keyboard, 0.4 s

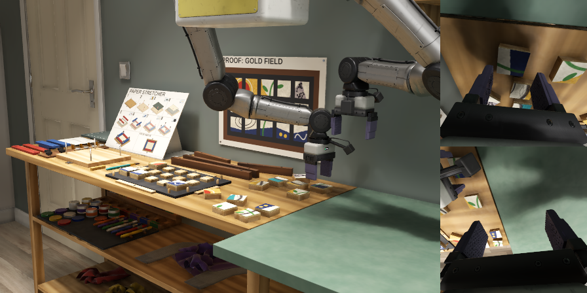R 373 228 1371, 0 100 0, 72 0 -69, 94. L 315 390 1531, 0 100 0, -77 0 -64, 62. Base. Camera 446, 0 19 98, 100 0 0

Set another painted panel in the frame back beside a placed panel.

L> d9 f2 s3
